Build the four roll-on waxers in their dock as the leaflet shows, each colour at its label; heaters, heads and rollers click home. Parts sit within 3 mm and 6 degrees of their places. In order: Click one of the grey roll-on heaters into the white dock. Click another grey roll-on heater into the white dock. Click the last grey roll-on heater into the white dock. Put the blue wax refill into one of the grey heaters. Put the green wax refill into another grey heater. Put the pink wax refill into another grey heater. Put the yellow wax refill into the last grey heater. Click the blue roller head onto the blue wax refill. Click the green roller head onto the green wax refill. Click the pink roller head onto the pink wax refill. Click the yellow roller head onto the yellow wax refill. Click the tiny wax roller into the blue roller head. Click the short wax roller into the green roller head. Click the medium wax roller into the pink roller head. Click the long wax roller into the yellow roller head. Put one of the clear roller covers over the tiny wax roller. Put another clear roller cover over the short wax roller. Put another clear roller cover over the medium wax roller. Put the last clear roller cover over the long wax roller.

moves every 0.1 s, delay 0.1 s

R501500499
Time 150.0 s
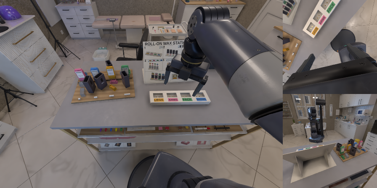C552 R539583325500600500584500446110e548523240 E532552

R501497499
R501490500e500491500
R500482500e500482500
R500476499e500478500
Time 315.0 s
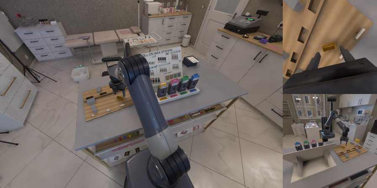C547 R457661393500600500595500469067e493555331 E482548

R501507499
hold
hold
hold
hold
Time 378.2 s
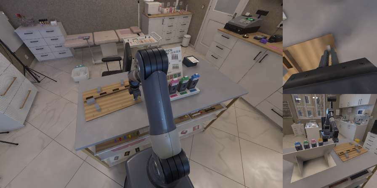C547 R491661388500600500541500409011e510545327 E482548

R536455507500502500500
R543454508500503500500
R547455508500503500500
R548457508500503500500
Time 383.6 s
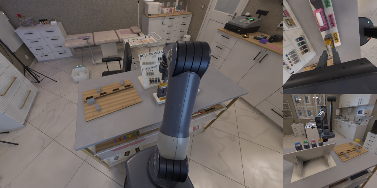C547 R541626398500600500532500405018e532538319 E482548

hold
hold
R500500499500500500481
hold
hold
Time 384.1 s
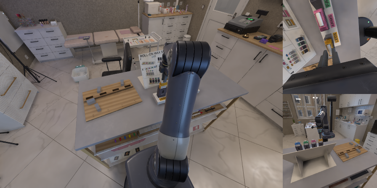C547 R541626398500600500532500405002e532538319 E482548

hold
hold
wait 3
R500501499
R500503499
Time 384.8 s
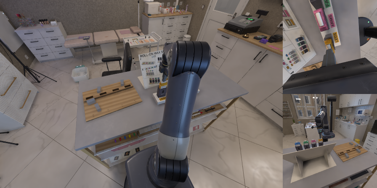C547 R541626398500600500532500405000e532538319 E482548

R500505499
R501505499
R501506499
R500508500
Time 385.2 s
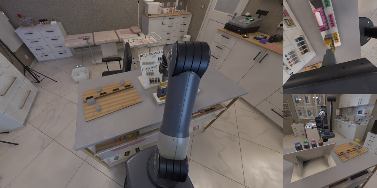C547 R541627398500600500532500405000e532538320 E482548

R500510500
R501511499
hold
R501509499
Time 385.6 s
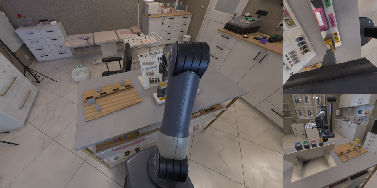C547 R541628399500600501532501405000e532538320 E482548

R500507499
R500505499
R501502499
R501500500
R500498500
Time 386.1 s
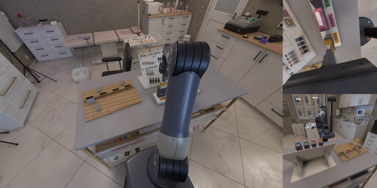C547 R541627398500600500532500405000e532538320 E482548

R500498499
hold
hold
R500499499500500500525
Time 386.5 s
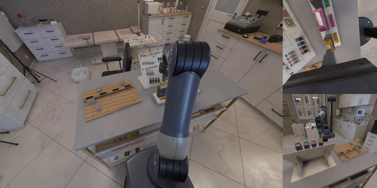C547 R541627398500600500532500405000e532538319 E482548

hold
hold
hold
hold
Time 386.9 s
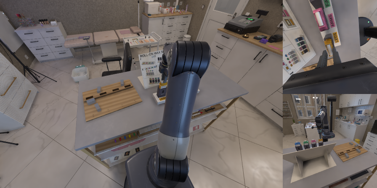C547 R541627398500600500532500405025e532538319 E482548

hold
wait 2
R491498497501496498517
R479497493502492497500
R464502490502487496500
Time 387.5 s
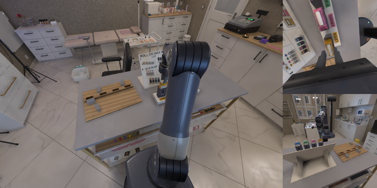C547 R538627397501600500536500407035e530537317 E482548

R454510489503483495500
R444515490504480494500
R440517493504479494500
R438518499505478494500
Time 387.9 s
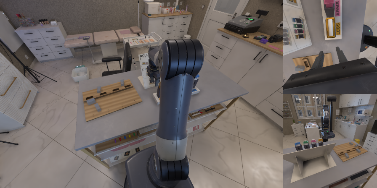C547 R517631394509599506559500419042e520535314 E482548

R438518505505478495500
R437517509506479496500
R437515513506480496500
R437514515506481497500
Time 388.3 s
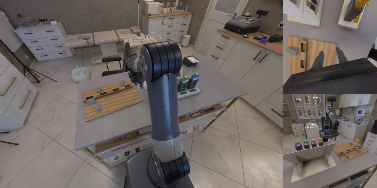C547 R490639397513598518581500442042e507540318 E482548

R437514517506481497500
R439513517506481498500
R438513517506482499500
R437511518507483499500
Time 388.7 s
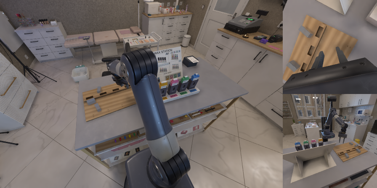C547 R463645404511595529594499467042e493549324 E482548

R436511518507482499500
R437511516506483500500
R438511515506483501500
R441510513506485501500
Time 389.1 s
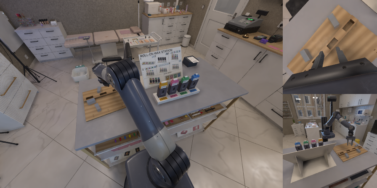C547 R434651412503592539600499493042e480562329 E482548

R447510511505486501500
R456510509504489501500
R467510507504492501500
R481510504502495501500
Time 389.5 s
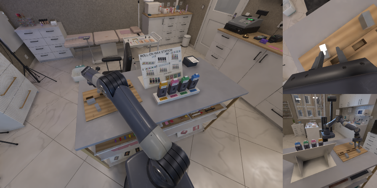C547 R412656416495589545599499511042e470576331 E482548

R493511502501497501500
R499507501
hold
hold
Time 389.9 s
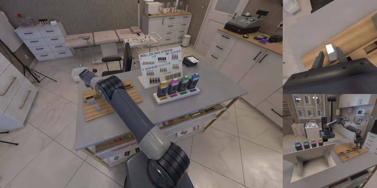C547 R408660417493588546599500515042e469580332 E482548

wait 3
R502498500
hold
hold
R502499499
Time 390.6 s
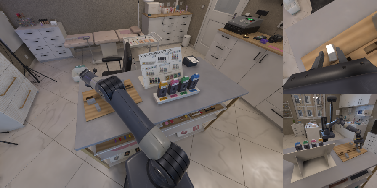C547 R409660417493588546599500515042e469579332 E482548

hold
hold
R502502500
R502504501
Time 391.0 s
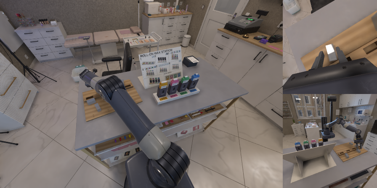C547 R409660417493588546599500515042e469579332 E482548

R503505501
R502504500
R501504499
R501504499
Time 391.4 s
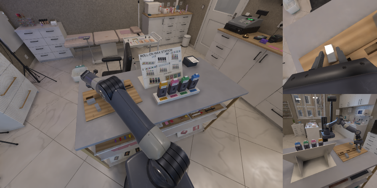C547 R409663418493588546599500515042e469581333 E482548

R501504499
R501505500
R501505500
R501504499
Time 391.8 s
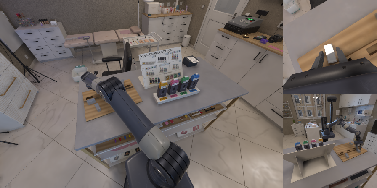C547 R409665418493588546599500515042e468582333 E482548

R502504499
R501505499
R501505500
R501504500
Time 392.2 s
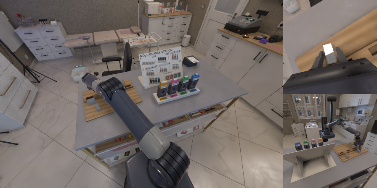C547 R409667418493588546599500515042e468583333 E482548

R502502499
hold
hold
hold
R501498500500500500460
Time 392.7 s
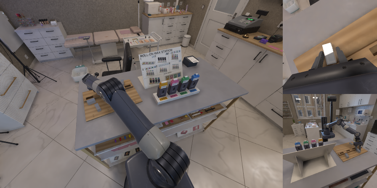C547 R409668417493588546599500515042e468583334 E482548

R501499500500500500460
R501499500500500500461
R501499499
hold
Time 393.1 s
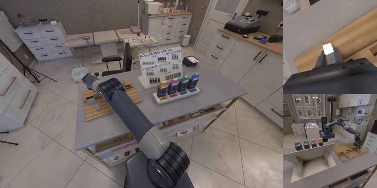C547 R409668418493588546599500515027e468583334 E482548

hold
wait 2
R503487500
R507475500500501500500
R522467502500504500500
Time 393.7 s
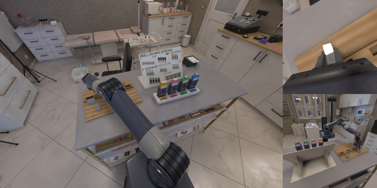C547 R410665418493588547599500515027e469580333 E482548

R538467504501507499500
R553469506501510499500
R561475506500512499500
R566481505500512498500
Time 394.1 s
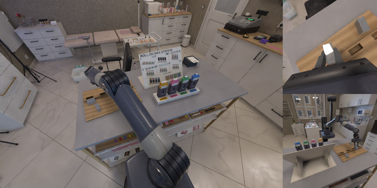C547 R427652420499588548600499504027e480565331 E482548

R567485505501512498500
R567486505501513498500
R568486504500513498500
R567486503500513498500
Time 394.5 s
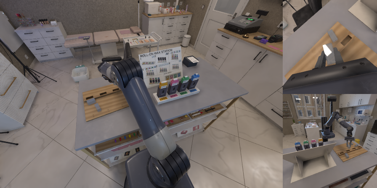C547 R456645422510587548599497485027e492554329 E482548

R568486504500513498500
R567486504500513498500
R566486503500513498500
R566486502500513498500
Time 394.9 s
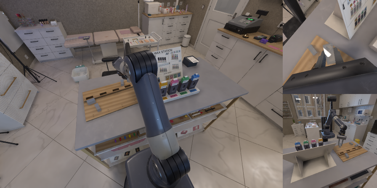C547 R484640424521587545594495467027e504548328 E482548

R568486502500513498500
R567486502500513498500
R567485502500513498500
R566485502500513498500
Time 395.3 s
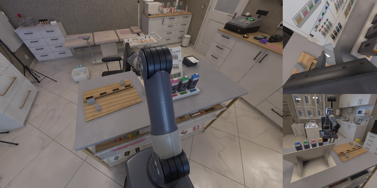C547 R513634425531586539586492449027e514545328 E482548

R567485501500513498500
R566485500500513498500
R567485499500514498500
R567485499500514498500
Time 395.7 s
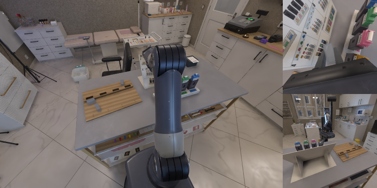C547 R546627425541586531572490431027e524544328 E482548

R566485499499514498500
R564485498499514498500
R565485497499514498500
R565485496500514498500
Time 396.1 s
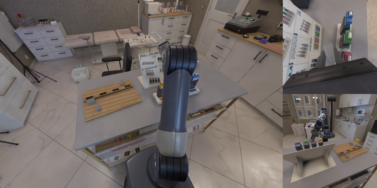C547 R570621425548585521558488419027e534547331 E482548

R565485496500514498500
R560488496499513498500
R554492495499512498500
R545498495499510498500
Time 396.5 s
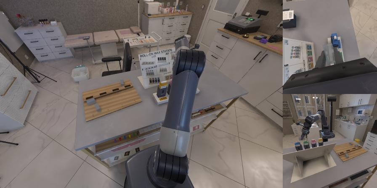C547 R597616423553584510540485410027e545554337 E482548

R535504496500508498500
R519510498500505499500
R506512499
R500508499
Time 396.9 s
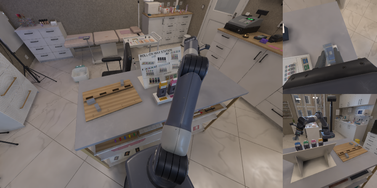C547 R610619422555583504531484406027e550560340 E482548

hold
hold
R500499499
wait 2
R499499498
R498500498
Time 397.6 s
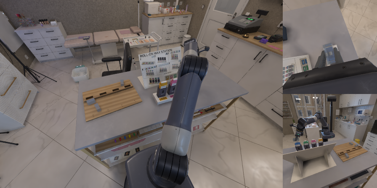C547 R610621422555583504531484406027e550560340 E482548

hold
hold
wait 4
R500500499
R501502499
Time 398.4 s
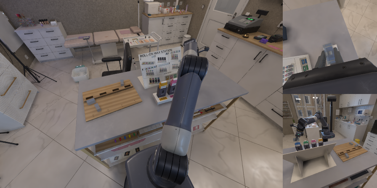C547 R609621422555583504531484406027e550560340 E482548

R501504499
R501505499
R500505499
R500505499
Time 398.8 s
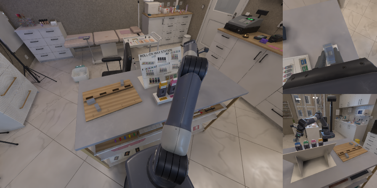C547 R610623422555583504531484406027e550560340 E482548

R500505499
R499505499
R499504499
R499504499
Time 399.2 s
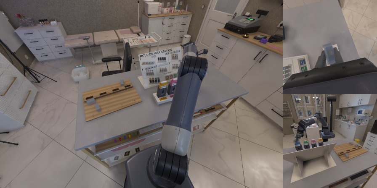C547 R610626422555583504531484406027e550561341 E482548

R499505499
R499504499
R500502499
R501501499
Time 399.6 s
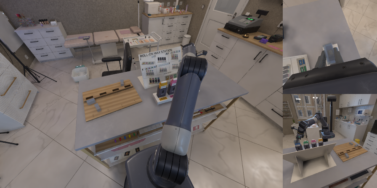C547 R610628422555583504531484406027e550561341 E482548

hold
R501500498
R502500498
hold
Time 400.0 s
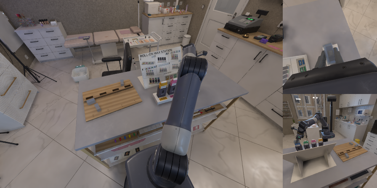C547 R610628422555583504531484406027e550561341 E482548

R500501499
R500502499502500502500
R500504498504500504500
R501505498507500507500
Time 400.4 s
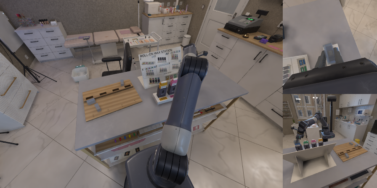C547 R610628422553584507531488406027e551560340 E482548

R500499499500500500500
hold
hold
hold
